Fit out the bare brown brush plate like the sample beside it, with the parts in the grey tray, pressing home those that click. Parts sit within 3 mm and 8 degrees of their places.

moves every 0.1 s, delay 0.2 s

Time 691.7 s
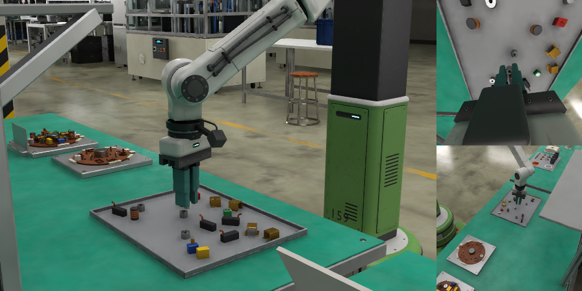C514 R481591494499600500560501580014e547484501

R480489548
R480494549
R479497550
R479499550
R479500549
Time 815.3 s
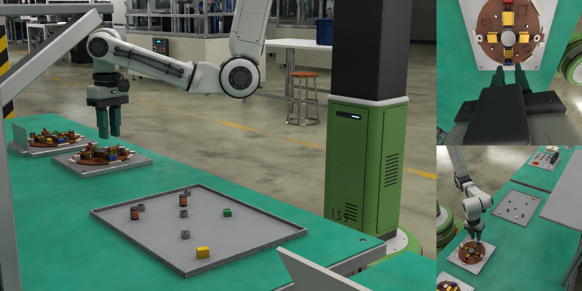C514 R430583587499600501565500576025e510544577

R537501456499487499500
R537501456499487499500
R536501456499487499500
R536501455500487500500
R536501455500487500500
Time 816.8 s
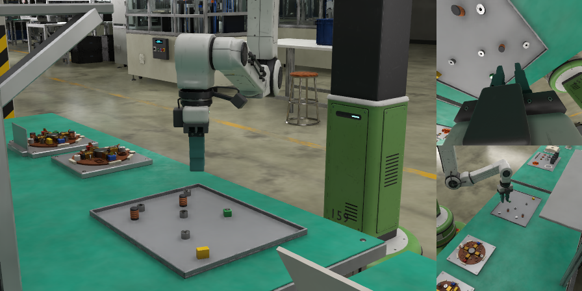C514 R488583516499600500498500600025e525546591

R525519469500491499500
R515519482499494499500
R506516493
R501510499
R500503500500500500500
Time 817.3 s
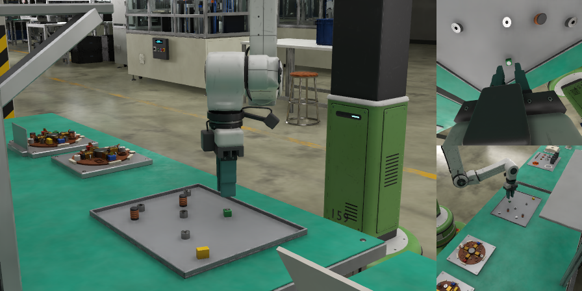C514 R501592500500600500482500598025e525546580

hold
hold
R500505500500501500500
R500510500
R500513500
R500513500
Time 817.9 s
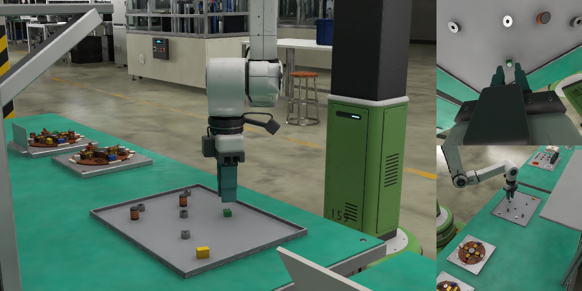C514 R501594500500600500482500598025e525546581

R500511501
R500509500
R500505500
hold
hold
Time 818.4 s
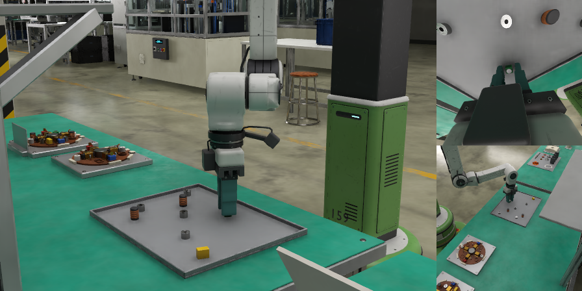C514 R501601500500600500483500598025e525546581

R500500500500500500475
hold
hold
R500499500
hold
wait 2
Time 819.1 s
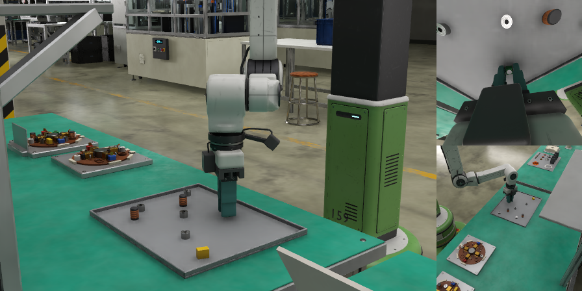C514 R501601500500600500483500598015e525546581

hold
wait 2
R500491500
R499481501
R494471508
R488466517500498500500
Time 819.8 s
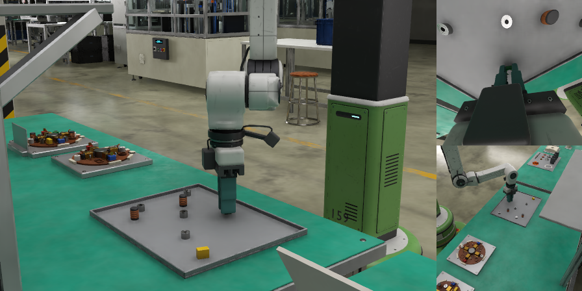C514 R501598500500600500483500598014e525546581

R479471529500496500500
R473481538500496500500
R470489542501495500500
R469493544501495500500e498498526
R468497544500495500500
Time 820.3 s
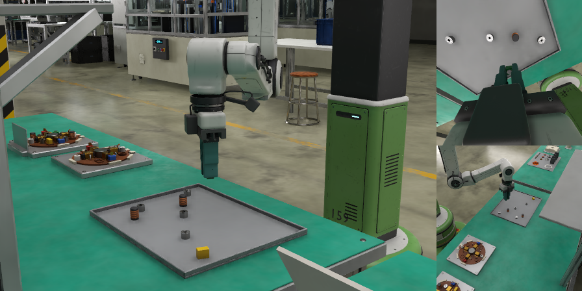C514 R491584514500600499477501597014e525546588

R468499543500495500500
R468500543501495500500
R469500544501495501500
R469500544500495501500
R469500543500495500500
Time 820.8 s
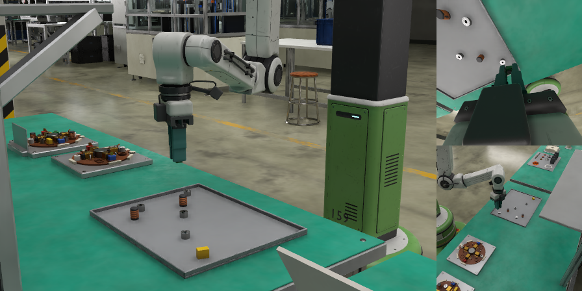C514 R474583538500600500468500595014e526545600

R468500543500495500500e498498509
R468499544500495500500
R469499543500495501500
R469500543500495501500
R469500543501495500500
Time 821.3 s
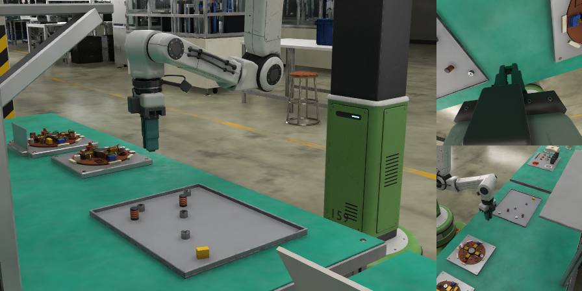C514 R456583562501600499459501591014e526544606

R468499543501495500500e489502488
R470499540501495501500
R472499538501495501500
R476499531501496501500e483504442
R485501521e482500426
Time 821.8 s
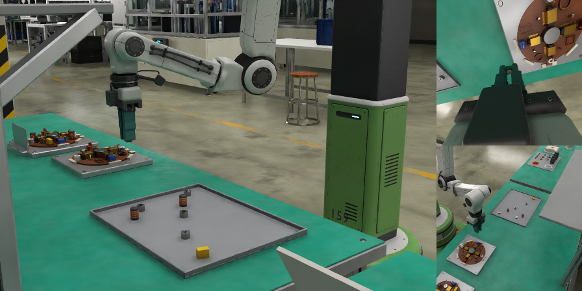C514 R440583585500600499450501587014e521545601

R491502514501498500500e482496442
R489499515501498500500e479494466
R488499515e479493477
R488499515501498500500e478492481
R482501523501497500500e466488479
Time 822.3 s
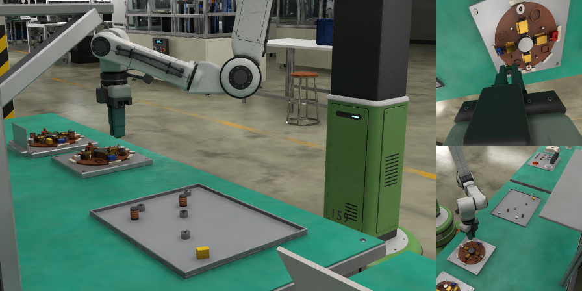C514 R432583596500600499447501584014e511544573

R474502535500496500500e452482482
R473507537500496501500e455483496
R477513532501496501500e468488507
R486516520
R495515507
